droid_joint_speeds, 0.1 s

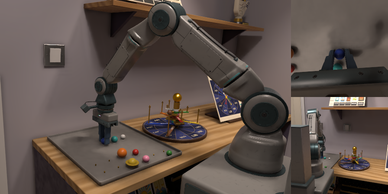R joints -20 47 -10 95 12 40 98, 598 119 23, 0 0 -100, 100 -8 0, 26. Torso joints 507. Base. Camera -127 722 423, 64 -74 -22, -75 -66 6

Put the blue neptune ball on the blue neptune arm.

[-0.03, -0.26, -0.06, 0.05, -0.04, 0.20, 0.01, 1.00, 0.001, 0.000, 0.000, 0.00]
